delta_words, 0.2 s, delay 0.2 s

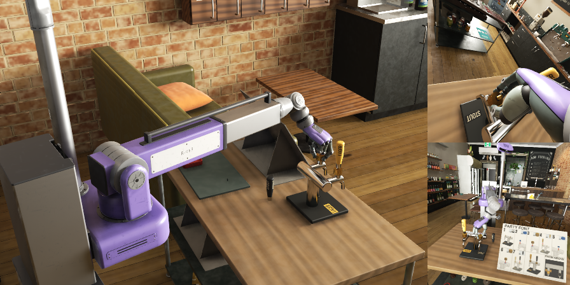R 364 924 1649, -1 100 1, 89 1 -46, 21, tips 13 29 122, 24 66 123, 6 63 122, -8 28 67, -17 31 58. Base. Camera 1886, -2 46 89, 100 4 0

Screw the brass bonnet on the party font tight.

R right 2 up 1 away 2 tipnear 1 cw 44 close 15t507521492i499492498m500490497r500500495l500501499 B500500500
